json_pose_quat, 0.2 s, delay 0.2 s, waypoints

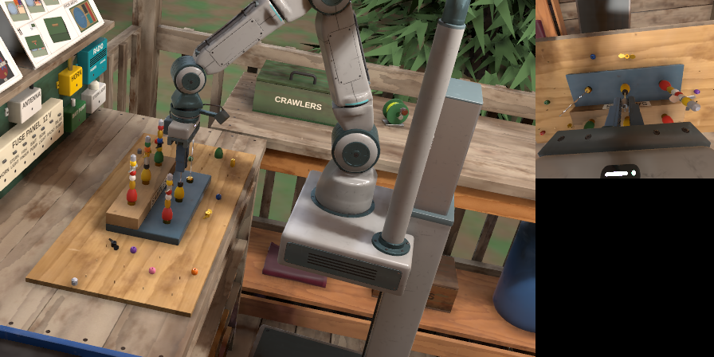R 439 169 132, -1 0 -100, -9 100 0, 12. Base. Camera 0 1448 865, 16 -86 -48, -96 -25 14
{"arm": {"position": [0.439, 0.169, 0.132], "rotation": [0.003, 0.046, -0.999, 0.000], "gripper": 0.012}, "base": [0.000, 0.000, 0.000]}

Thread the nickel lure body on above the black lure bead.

{"arm": {"position": [0.439, 0.169, 0.104], "rotation": [0.002, 0.043, -0.999, 0.001], "gripper": 0.000}, "base": [0.000, 0.000, -0.001]}
